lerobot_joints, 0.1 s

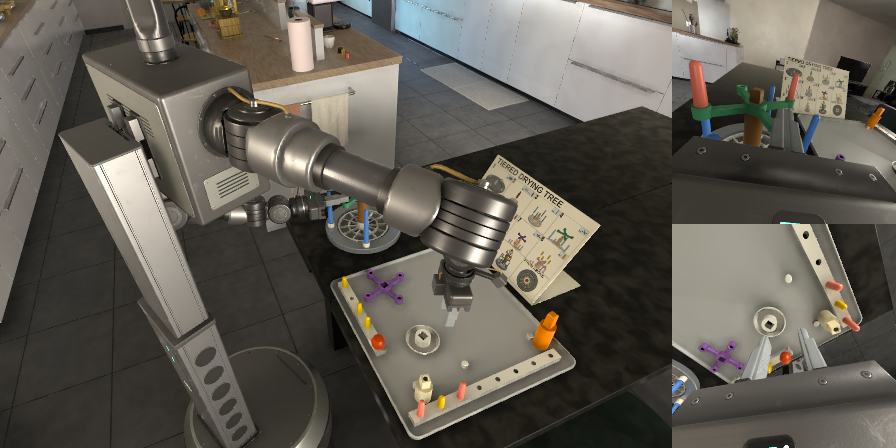R joints 83 84 -119 108 -57 -9 -24, 303 -549 980, -3 3 -100, -71 -71 0, 39. L joints -11 -6 -28 90 -5 6 -11, 462 -61 980, 85 -53 0, -53 -85 0, 0. Torso joints 936. Base. Camera -272 -827 1753, 52 57 -64, 71 -70 -5
{"right_j1.pos": 83.4, "right_j2.pos": 83.9, "right_j3.pos": -119.3, "right_j4.pos": 108.3, "right_j5.pos": -56.7, "right_j6.pos": -9.0, "right_j7.pos": -23.8, "right_grip.pos": 35, "left_j1.pos": -11.1, "left_j2.pos": -6.2, "left_j3.pos": -28.3, "left_j4.pos": 89.7, "left_j5.pos": -4.9, "left_j6.pos": 6.3, "left_j7.pos": -11.3, "left_grip.pos": 0, "t1.pos": 936.1, "forward.pos": 0.0, "left.pos": 0.0, "turn_left.pos": 0.0}

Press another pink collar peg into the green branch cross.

{"right_j1.pos": 79.6, "right_j2.pos": 88.7, "right_j3.pos": -120.7, "right_j4.pos": 102.5, "right_j5.pos": -50.3, "right_j6.pos": -7.5, "right_j7.pos": -34.2, "right_grip.pos": 35, "left_j1.pos": -11.1, "left_j2.pos": -6.2, "left_j3.pos": -28.3, "left_j4.pos": 89.7, "left_j5.pos": -4.9, "left_j6.pos": 6.3, "left_j7.pos": -11.4, "left_grip.pos": 0, "t1.pos": 936.0, "forward.pos": 0.0, "left.pos": 0.0, "turn_left.pos": 0.0}
